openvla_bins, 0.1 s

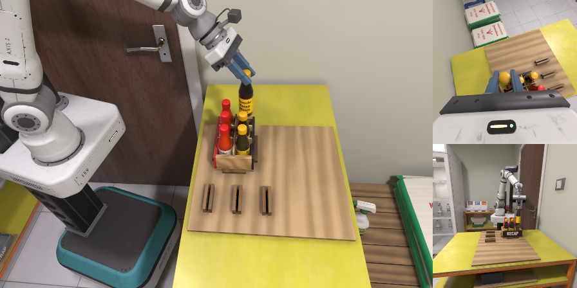R 83 -178 788, 67 63 39, -35 73 -58, 24. Base. Camera 1600, -7 -64 -77

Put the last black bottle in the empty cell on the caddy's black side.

128 129 130 128 128 128 1 128 128 128
